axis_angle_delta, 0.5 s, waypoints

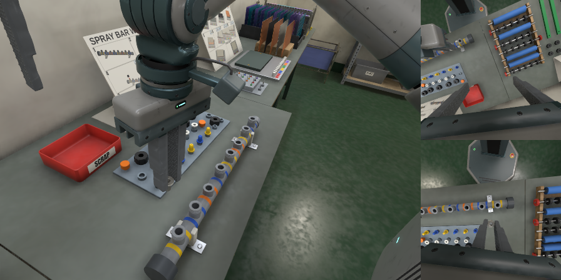R 450 54 167, 1 0 -100, 0 100 0, 19. L 593 222 319, 0 0 -100, 0 100 0, 128. Base. Camera 243 244 470, 45 -65 -61, -77 -63 10

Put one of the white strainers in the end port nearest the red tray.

right position: -5.0 1.8 -2.9; rotation: 0.43 0.90 0.03 0.5; gripper: 0.0
left position: 0.0 0.0 0.0; rotation: 0.99 0.10 0.07 0.1
base: 0.0 0.0 0.0
